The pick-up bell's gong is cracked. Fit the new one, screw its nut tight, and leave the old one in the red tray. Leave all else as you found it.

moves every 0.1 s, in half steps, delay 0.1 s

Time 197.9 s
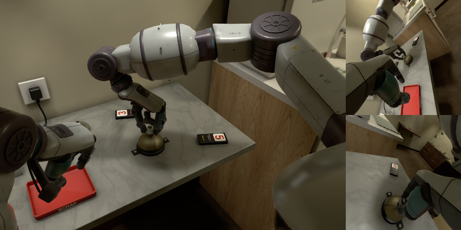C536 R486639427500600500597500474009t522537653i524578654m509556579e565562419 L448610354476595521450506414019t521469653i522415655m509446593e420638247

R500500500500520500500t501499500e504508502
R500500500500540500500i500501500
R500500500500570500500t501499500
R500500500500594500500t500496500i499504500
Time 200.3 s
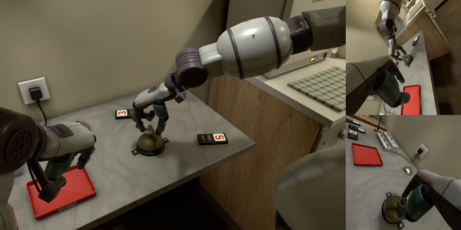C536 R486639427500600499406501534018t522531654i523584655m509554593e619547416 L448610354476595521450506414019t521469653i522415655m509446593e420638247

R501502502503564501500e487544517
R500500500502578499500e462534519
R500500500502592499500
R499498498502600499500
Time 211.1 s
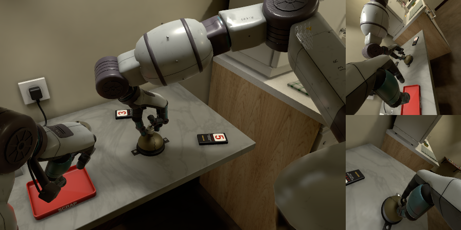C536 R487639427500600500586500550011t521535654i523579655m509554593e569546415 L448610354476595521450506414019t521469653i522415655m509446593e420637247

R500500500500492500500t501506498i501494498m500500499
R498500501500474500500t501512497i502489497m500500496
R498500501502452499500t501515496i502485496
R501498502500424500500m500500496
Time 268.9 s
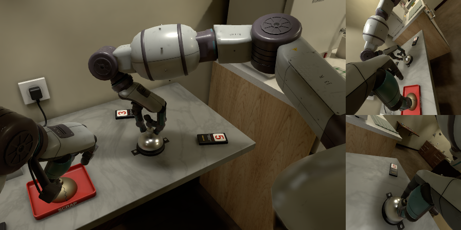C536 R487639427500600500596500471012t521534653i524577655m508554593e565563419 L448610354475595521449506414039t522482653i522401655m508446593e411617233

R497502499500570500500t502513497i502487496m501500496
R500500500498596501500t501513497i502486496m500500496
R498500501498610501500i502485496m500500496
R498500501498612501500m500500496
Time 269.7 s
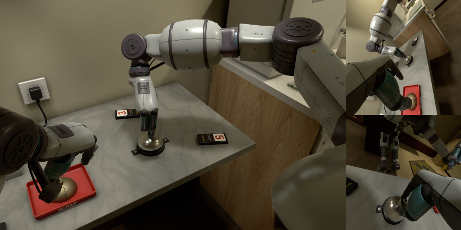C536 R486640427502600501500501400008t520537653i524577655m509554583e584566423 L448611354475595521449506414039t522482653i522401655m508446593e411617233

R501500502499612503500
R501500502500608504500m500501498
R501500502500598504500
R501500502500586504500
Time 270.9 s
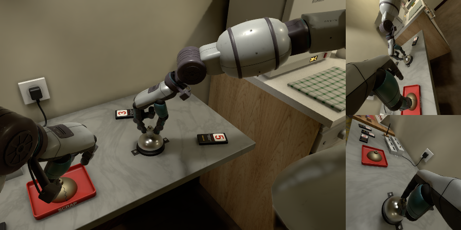C536 R486639428500600499402500522009t521537653i524577655m509555579e619547416 L448611354475595521449506414039t522482653i522401655m508446593e411617233

R503502501502554499500e498520508
R503502501500562500500e494542518
R503502501500574500500e479554523
R503500501502584499500e456536520
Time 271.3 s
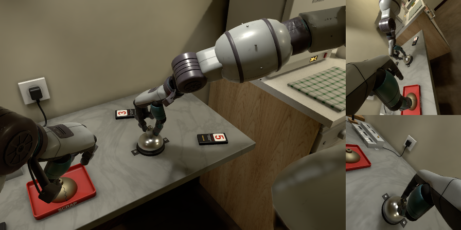C536 R486640428500600499419500559009t521537653i524577655m509555579e618548416 L448610354475595521449506414039t522482653i522401655m508446593e411617233

R502502499502596499500
R501502497502604499500e396470503
R501500497502608499500
R502502499501612497500
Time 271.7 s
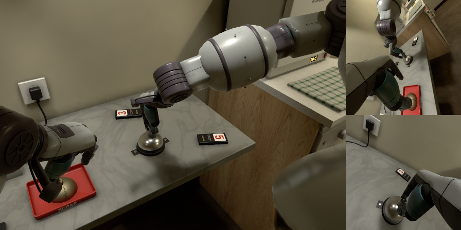C536 R486640428498600499472500596009t521537653i524576655m509555579e605550419 L448610354475595521449506414039t522482653i522401655m508446593e411617233

R501502497500614496500
R501500497500614496500e379494488
R499502498500612496500
R499502498498608497500e408502484
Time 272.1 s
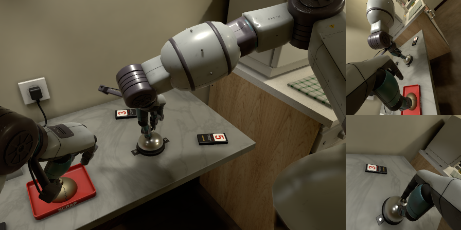C536 R487639428498600501550501586009t521536653i524576655m509555579e581546417 L448611354475595521449506414039t522482653i522401655m508446593e411617233

R499500498498572497500
R499500498498530497500
hold
hold
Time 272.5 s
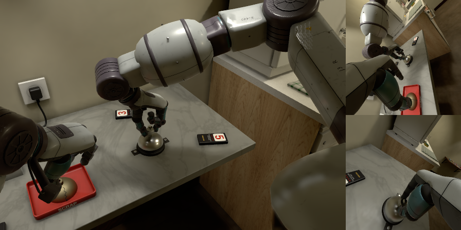C536 R487640428499600501587500550009t520536653i524576655m509555579e569546415 L448611354475595521449506414039t522482653i522401655m508446593e411617233

R499500498500498500500t503510498i501492498
R500500500500494500500t501504499i501497499
R500500500500484500500t499500500i500500499
R500502500500468500500t500499500i500500499
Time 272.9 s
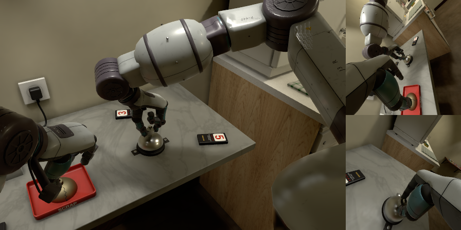C536 R487639427500600501586500551010t520536653i524577655m509555579e569546415 L448611354475595521449506414039t522482653i522401655m508446593e411617233

R501500502500436500500t500499500
R501500502500406500500t500499500i500500501
R501498502500390500500t500497500i500502501e597496513
R503500501501386502500t500495500i499506500m500500502
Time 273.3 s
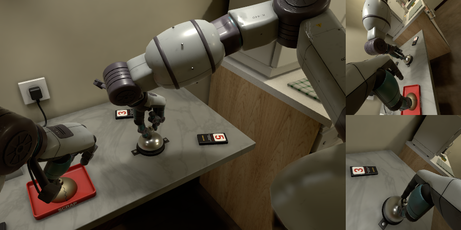C536 R486640428500600500557500582012t520534653i523578655m509555579e577544416 L448611354476595521449506414039t522482653i522401655m508446593e411617233

R501500502501386502500m500497505
R500500500501386502500t501499500m500499510e632536512
R500500500499388503500t501502500m500499509
R500500500499392503500t501502500m500500503e613524496
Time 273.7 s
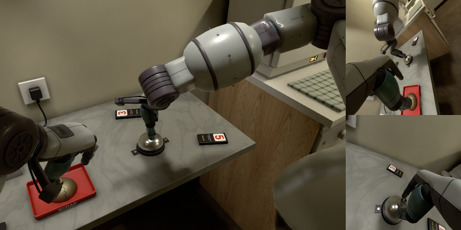C536 R486640428501600500479500598018t520530653i523584655m509553584e600547418 L448610354476595521449506414039t522482653i522401655m508446593e411617233

R499498503499406503500m500500503e581498487
R498496501499420503500m500500503
R498498501497428502500
R500502500497434502500m500501502
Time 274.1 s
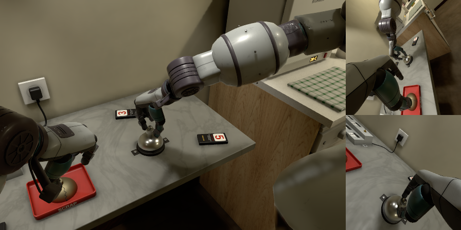C536 R486640428501600501422500562017t521532653i523585655m509553590e617549417 L448610354475595521449506414039t522482653i522401655m508446593e411617233

R499500503497440502500e518506498
R498500501498442501500m500501501
R497496502499444503500
R498500501498444501500
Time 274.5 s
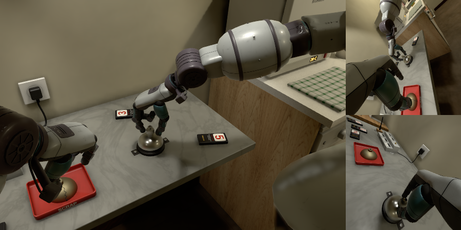C536 R486640428501600500402501522017t521532653i523585655m509554592e621551417 L448610354475595521449506414039t522482653i522401655m508446593e411617233

R498500501498440501500
R500500500498438501500
R500500500497438499500
R499500498497430499500
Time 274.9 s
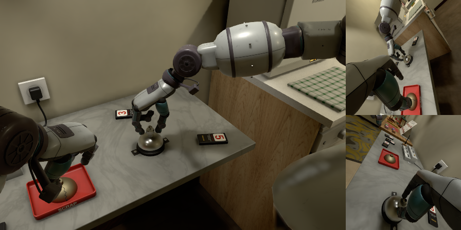C536 R486640428500600500402500480017t521532653i523585655m509554593e620560419 L448611354475595521449506414039t522482653i522401655m508446593e411617233

R497500499499420498500
R497502499499410498500
R499500498499400498500
R499500498499390498500
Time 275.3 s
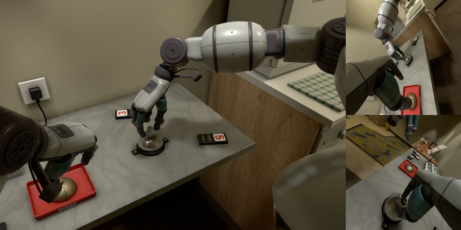C536 R486640428500600500428500431017t521532653i523585655m509554593e609565423 L448610354475595521449506414039t522482653i522401655m508446593e411617233

R499500498501386497500
R499502498500386496500
R499500498501386494500
R499500498502386496500
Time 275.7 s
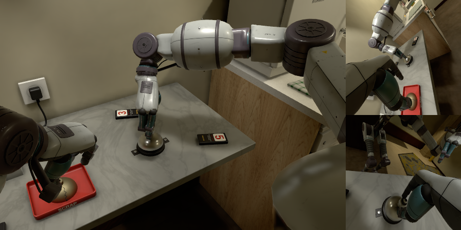C536 R486640427499600499499499400017t521532653i523585655m509554593e586567423 L448611354475595521449506414039t522482653i522401655m508446593e411617233

R499498498502386496500
R502500499504388495500
R503500501505388497500
R501498502505404497500e470486490
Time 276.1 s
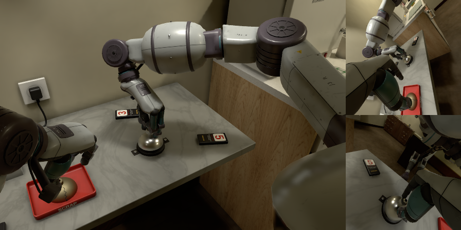C536 R486640427499600499572500431017t521532653i523585655m509554593e569565421 L448611354475595521449506414039t522482653i522401655m508446593e411617233

R500498500504444495500
hold
R501500502502498499500
hold
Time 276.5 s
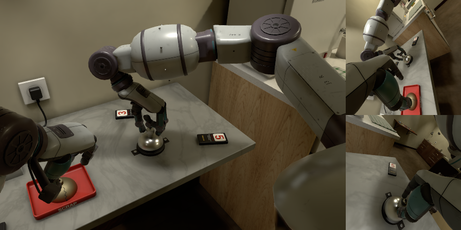C536 R486640427500600500595500469017t521532653i523585655m509554593e565564419 L448610354475595521449506414039t522482653i522401655m508446593e411617233

Rt500503500i500498500
R500500500t500505500i500496500
R501500502500502500500i500496500
R499502503500504500500t500504500i500495500
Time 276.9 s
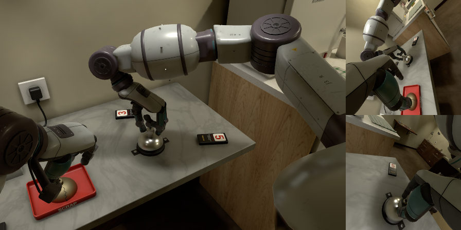C536 R487639427500600500595500468014t521534653i523583655m509554593e565563419 L448611354475595521449506414039t522482653i522401655m508446593e411617233

Rt500499500i500495500
R500500500500504500500i501495500
R502500499500512500500t501507498i501494498
R500500500500532500500t502514497i502488496m500500496
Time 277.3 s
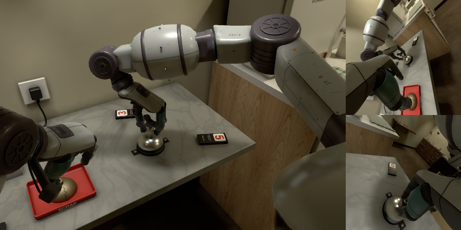C536 R487640428500600500594500466012t521534653i523579655m509554593e565564419 L448611354475595521449506414039t522482653i522401655m508446593e411617233

R499500498500556500500t501513497i501490497
R499500498500582500500m500500496
R500500500498600501500m500500496
R498500501499608503500t502511497i502489497m500500496
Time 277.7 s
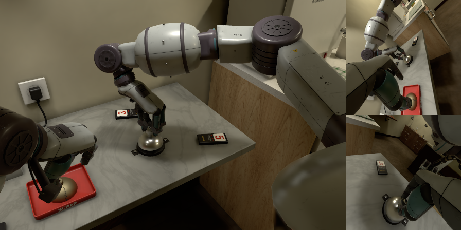C536 R486640427501600501575500434009t521537653i523577655m509554589e568565420 L448611354475595521449506414039t522482653i522401655m508446593e411617233

R497500499499608503500t502514497i502486496m500500496
R497498499499608503500t503516496i503483495m500500496e596510514
R498500501498610504500t503519494i503481493m500500496
R499500503498610504500t503522493i504479492m500500496
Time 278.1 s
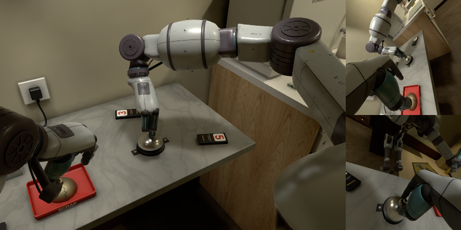C536 R486640427502600501507501400008t521537653i524577655m509554584e582567423 L448610354475595521449506414039t522482653i522401655m508446593e411617233

R499498503498608504500t503524492i504477491m500501497
R499500503499606503500m500501498
R501500502500602504500
R501498502500590504500m500501499
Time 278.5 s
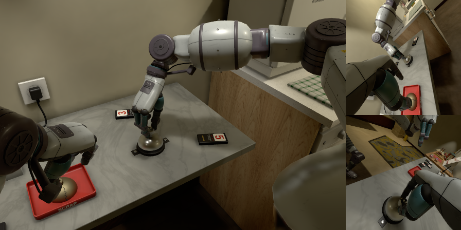C536 R486640427503600499435501424008t520538653i526577654m509555579e604566423 L448610354475595521449506414039t522482653i522401655m508446593e411617233

R501498502500580504500
R499500503502572503500
R498500501502566503500e535470485
R501498502501562502500
